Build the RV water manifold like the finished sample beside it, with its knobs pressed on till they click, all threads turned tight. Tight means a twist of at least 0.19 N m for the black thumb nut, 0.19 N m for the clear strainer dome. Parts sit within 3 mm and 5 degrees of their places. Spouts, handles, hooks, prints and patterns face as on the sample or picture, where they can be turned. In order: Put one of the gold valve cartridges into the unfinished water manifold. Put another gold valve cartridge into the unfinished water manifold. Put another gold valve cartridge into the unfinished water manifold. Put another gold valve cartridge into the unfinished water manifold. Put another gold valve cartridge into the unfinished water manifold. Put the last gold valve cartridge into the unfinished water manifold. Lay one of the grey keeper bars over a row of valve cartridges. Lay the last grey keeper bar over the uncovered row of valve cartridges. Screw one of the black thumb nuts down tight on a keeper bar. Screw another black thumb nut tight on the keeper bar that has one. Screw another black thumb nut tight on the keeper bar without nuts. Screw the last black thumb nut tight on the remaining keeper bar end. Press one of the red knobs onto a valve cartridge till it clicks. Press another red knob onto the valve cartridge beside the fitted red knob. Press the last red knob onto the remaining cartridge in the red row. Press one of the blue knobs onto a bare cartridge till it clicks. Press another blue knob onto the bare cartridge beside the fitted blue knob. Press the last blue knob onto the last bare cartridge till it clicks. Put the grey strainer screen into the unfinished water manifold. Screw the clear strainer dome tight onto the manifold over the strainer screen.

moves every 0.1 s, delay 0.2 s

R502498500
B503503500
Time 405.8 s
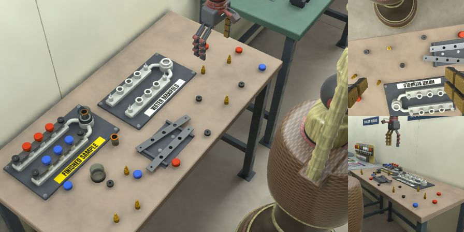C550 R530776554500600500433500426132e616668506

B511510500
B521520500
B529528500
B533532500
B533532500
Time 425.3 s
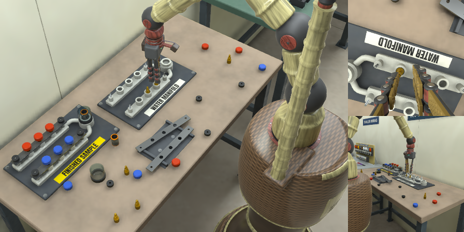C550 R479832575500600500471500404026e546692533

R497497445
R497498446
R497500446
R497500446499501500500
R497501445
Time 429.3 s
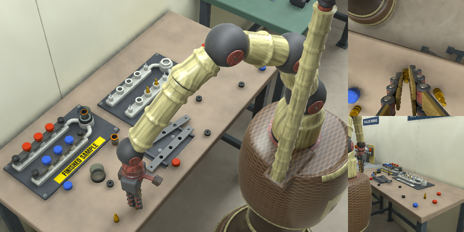C550 R465850445500600500470500405010e532702471

hold
hold
hold
R501491501
R501483504
R501476514
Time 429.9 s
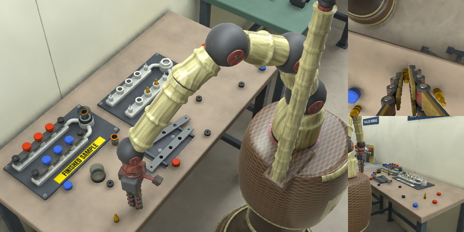C550 R465850445500600500470500405010e532702471

R501475526
R500477539
R500480548
R500482553
R500485554
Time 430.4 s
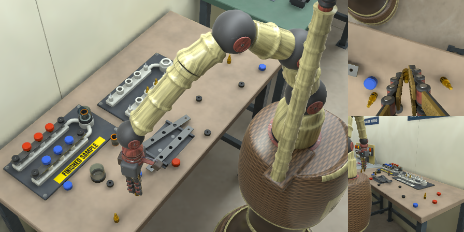C550 R465840455500600500470500405010e537695478

R500487554501499500500
R500488554
R499488555
R499490555
R500492555
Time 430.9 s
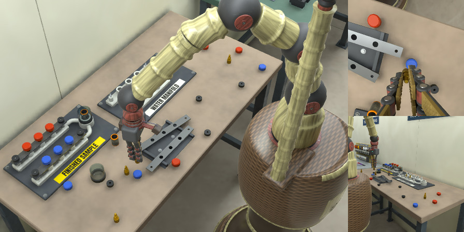C550 R464833484500600499471499404010e541690492

R500492555
R499492556
R499493556
R499495556501499500500
R499496555
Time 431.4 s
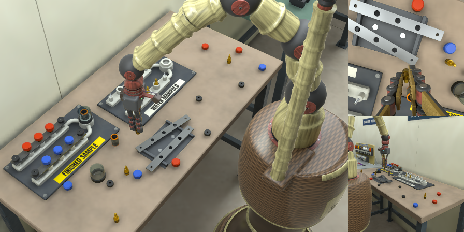C550 R464829513500600499470499404010e543689505

R499497555
R499498555
R500501552
R500503547
R499506535
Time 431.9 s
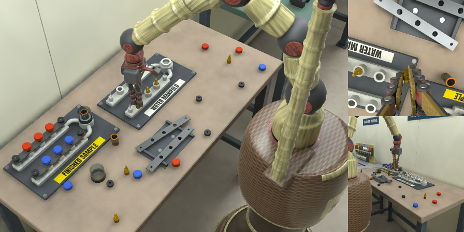C550 R463828543500600499471499404010e541691518

R500510522
R501513510
R501513502
R501507500
hold
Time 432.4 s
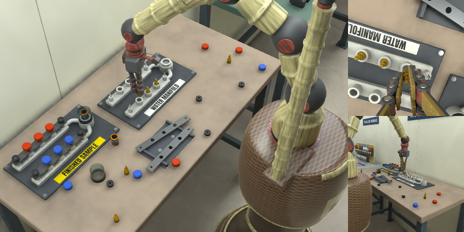C550 R462833559500600500471500404010e538696526

hold
hold
R501504499
R501509499
R501513500
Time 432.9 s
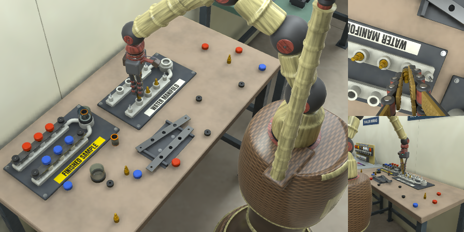C550 R462835559500600500471500404010e537697526

R501512500
R503513500
R503516499
R504519499
R504519499
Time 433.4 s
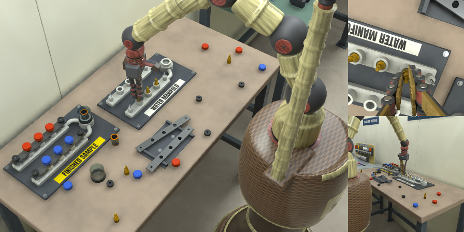C550 R462840559500600501471500404010e534700527

hold
R504513499
hold
hold
R504507499
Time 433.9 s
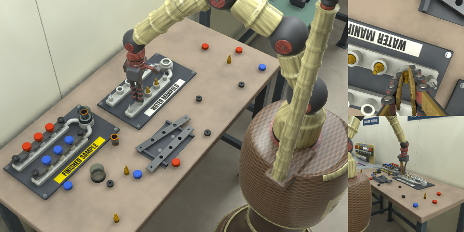C550 R462843559499600501471500404010e533702528

R504502499499500500516
R504500499
R504499499
hold
hold
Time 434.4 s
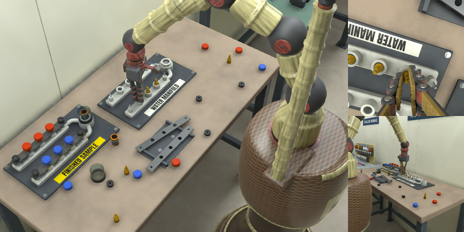C550 R462843559499600500471499404010e533701528

hold
hold
hold
hold
R501490500
R501482500
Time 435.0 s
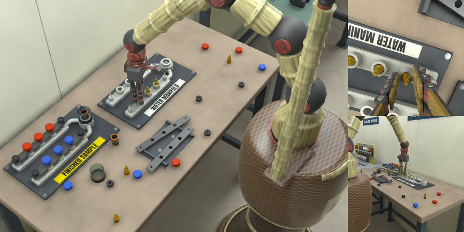C550 R463843559499600500471499404026e534701528

R502475499
R502474495500500500504
R500477484
R498483470
R496490457
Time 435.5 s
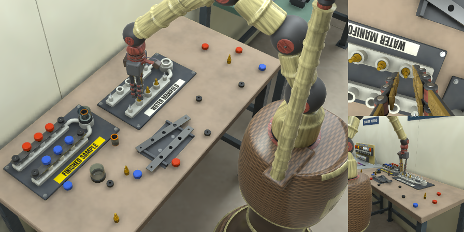C550 R462835558499600500471500404026e538696526

R496494448
R497498444
R496500444
R496503445
R496504445499501500500
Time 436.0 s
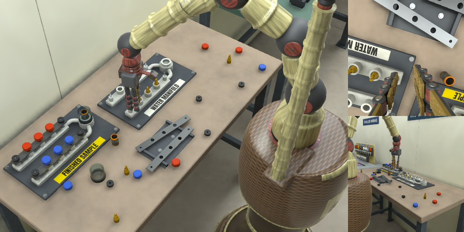C550 R460830535499600500471500404030e539692515

R496505444
R495506444
R495507445
R496508446
R497509451
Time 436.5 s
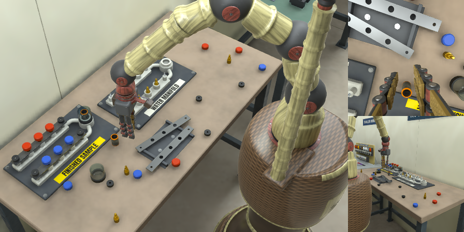C550 R457833506500600500470500404030e536693501

R497509458
R497508471499501500500
R499507482
R501503492
hold
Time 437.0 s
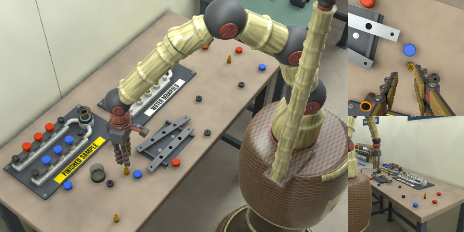C550 R454839482500600500470500405030e532697490

hold
hold
R501504500
R500511501
R501516501
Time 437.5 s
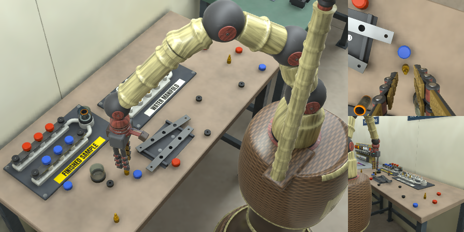C550 R454840480500600500470500405030e531698489

R501517501501500501470
R502515501
R502511500
R501505500
hold
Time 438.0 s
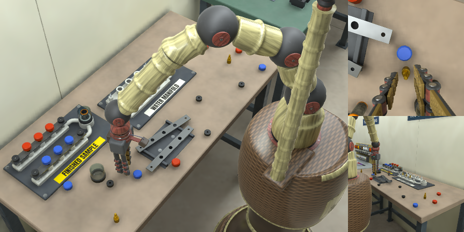C550 R454848480500600500470500405030e527702489

hold
Re491501500
hold
hold
hold
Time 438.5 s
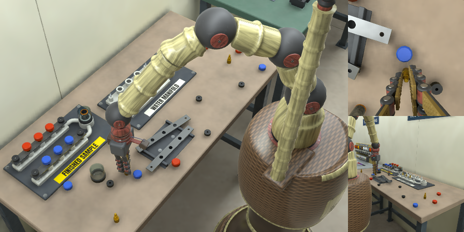C550 R454850480500600500470500405012e526703489

hold
R502490500
R502481501
R501474504
R501472510500499499500
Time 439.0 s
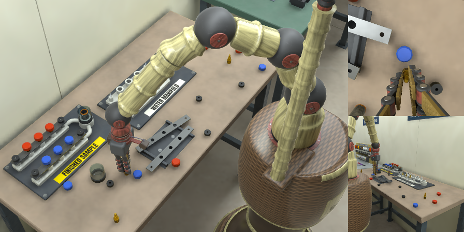C550 R454849480500600500470500405010e527702489

R500473525499498499500
R500475539499498500500
R500479549500498500500
R499482553501497500500
R499485554501497500500
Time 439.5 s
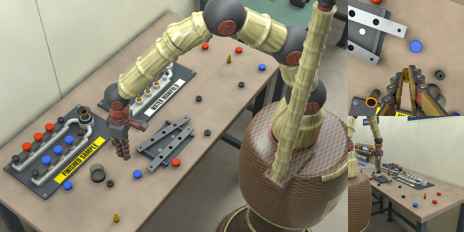C550 R453836490500600499472499404010e532696495

R499487555501497500500
R499489556501497500500
R499491556501497500500
R499493556501497500500
R499493556501497500500
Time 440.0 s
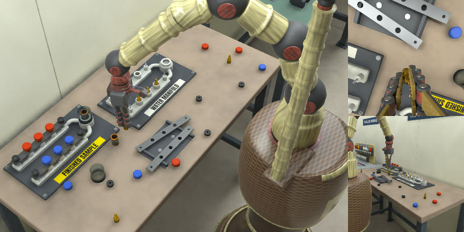C550 R452829519500600499477499403010e535693508

R499494556501497500500
R499496556501497501500
R499498556501497501500
R499499556501497500500
R499502556501497500500
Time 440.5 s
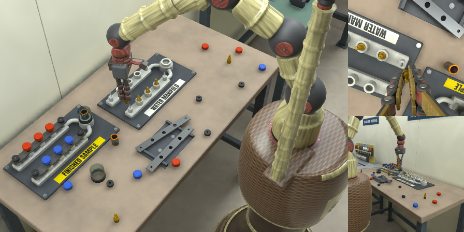C550 R451827549500600499482499402010e534696521

R499505555
R499509549501498500500
R500511540501498500500
R501514525501498501500
R501512512
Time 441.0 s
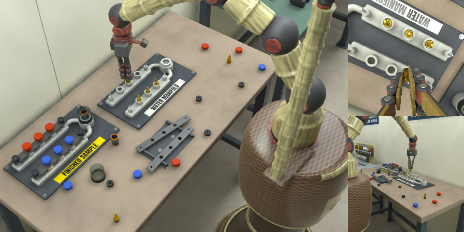C550 R450830578500600499487499401010e530704536

R501506503
R502501500
hold
hold
R501503501
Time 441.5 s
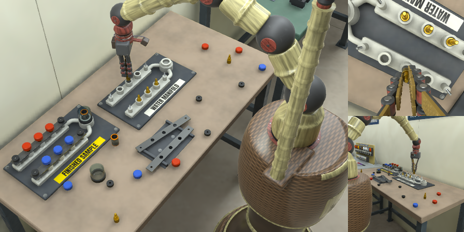C550 R450835585500600500489500401010e529708540

R502508501
R502511500
R501510500
R502512500
R502515500
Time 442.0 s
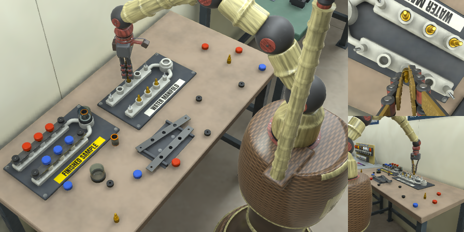C550 R450838585500600500489500401010e528710541

R502518500
R503520500
R503520500
R503519500
R503519500
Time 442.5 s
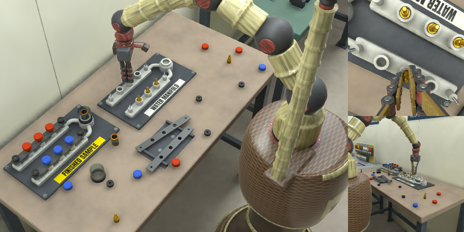C550 R450843585499600500489500401010e526713542

R503519500
hold
hold
R503508500
R503502500500500500516
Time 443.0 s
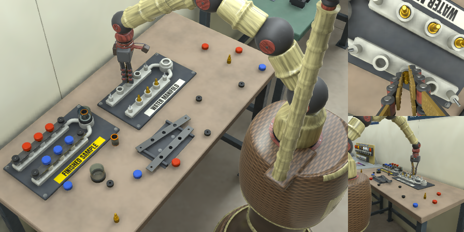C550 R450844585499600500489500401010e525714542

R503500500
hold
R503499500
hold
R503500498
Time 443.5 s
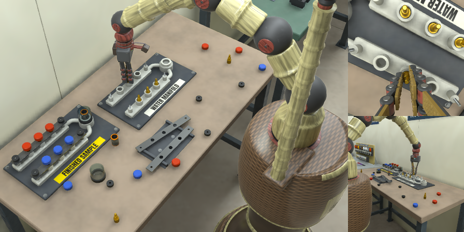C550 R450844585500600500489500401015e526713542

hold
hold
hold
R503492499
R503484499
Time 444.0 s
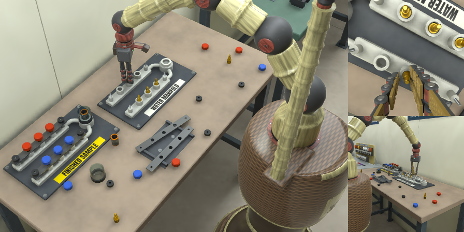C550 R450843585499600500489500401025e526713542

R502475500
R505472500500500500504
R513475504500499500500
R524483509
R538489515500499500500
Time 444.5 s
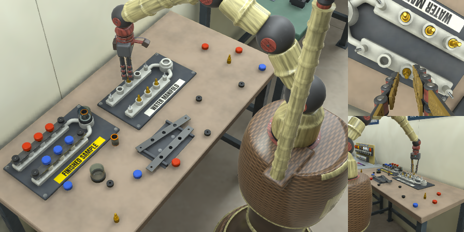C550 R451835585499600500489500401026e529708540

R547492519500498500500
R553495520
R554497520500498499500
R553499520500497499500
R553501520500497499500
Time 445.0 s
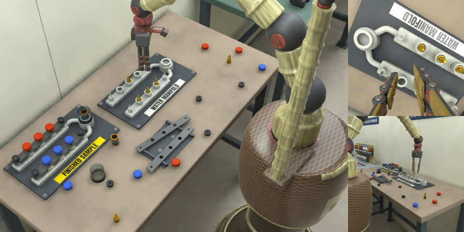C550 R471830593499600500491500400030e542699542

R553502520500498499500
R554502520500498499500
R554503520500498499500
R553503521500498500500
R553504520500498500500
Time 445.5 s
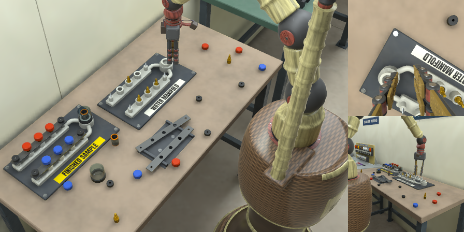C550 R499831603499600500496500400030e556693546

R553504521501498499500
R553505520501498499500
R553506520500498499500
R553506520500497499500
R552507519
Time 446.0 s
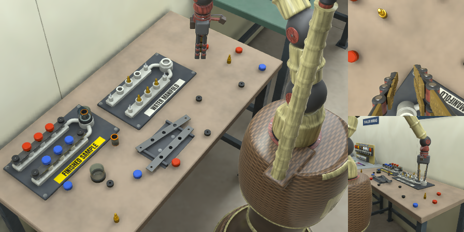C550 R526834614499600500500500400030e568691550

R547507517501498499500
R539507515
R528506511501499499500
R517506506500499499500
R508503502
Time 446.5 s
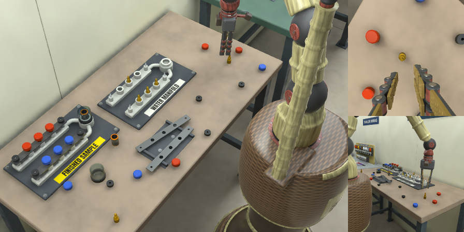C550 R552838624499600500503500400030e579692556

hold
hold
hold
hold
hold
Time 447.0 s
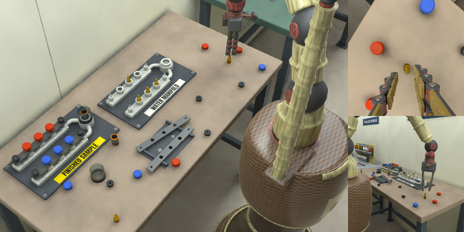C550 R557840626500600500504500400030e581693558

R499499498
hold
hold
R500498498
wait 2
R500504498
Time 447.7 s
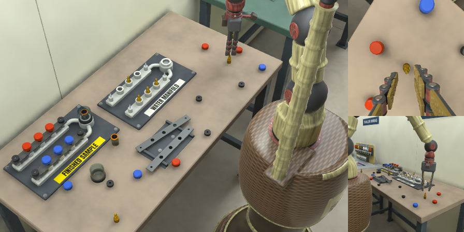C550 R556840625500600500504500400030e580693558

R501511498
R501516498
R500517499501500500470
R500515499
R500511498
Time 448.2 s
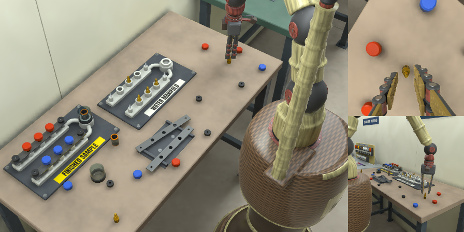C550 R557846625500600500504500400030e580695561

hold
Re496501508
R500498499
hold
hold
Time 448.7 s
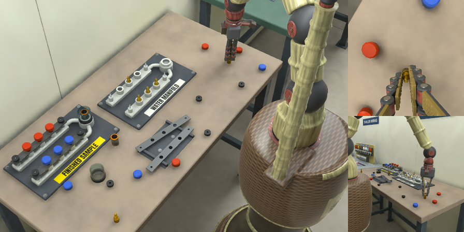C550 R557850625500600500504500400011e579698563

hold
R500492498
R498485498
R489479495500499500500
R478477491
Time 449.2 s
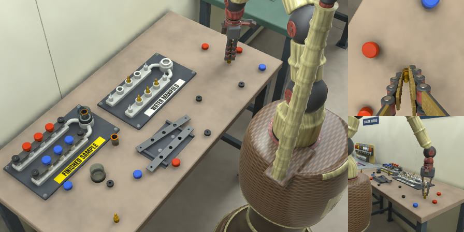C550 R556849625500600500504500400010e579697563

R466477488500498500500
R457479486500497500500
R453482484499497501500
R451483484499497501500
R451484484500497501500
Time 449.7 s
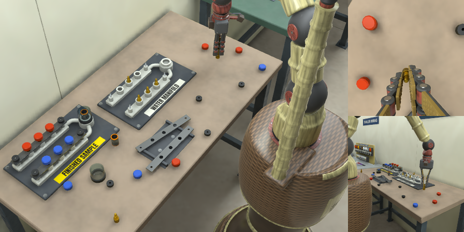C550 R540838620501600501508501400010e574692556

R450486484500497501500
R450488484500497501500
R450489484
R450490484500497501500
R450491483499497501500
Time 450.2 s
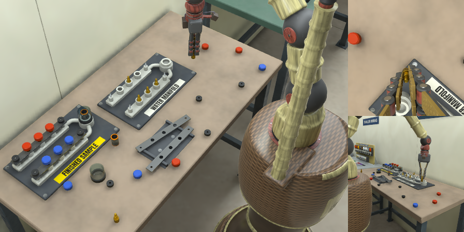C550 R514831612500600501513500401010e563692550

R450492484499497501500
R450493484500497501500
R450495484500497501500
R450497484500497501500
R450499485500497501500
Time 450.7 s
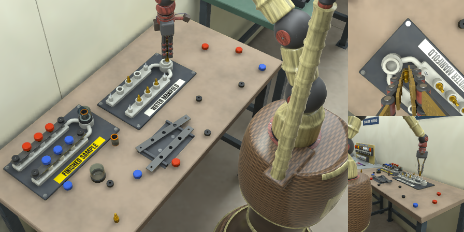C550 R486828604500600500518500402010e551695546

R452502485500497501500
R460508487
R470512490500498501500
R484514495
R495513499
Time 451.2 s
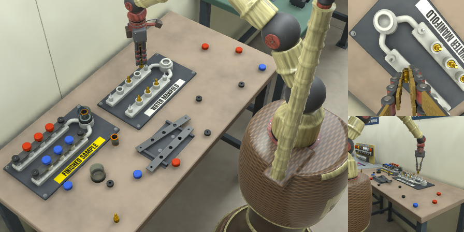C550 R461830597501600500523500403010e536704545

R501507500
hold
hold
hold
hold
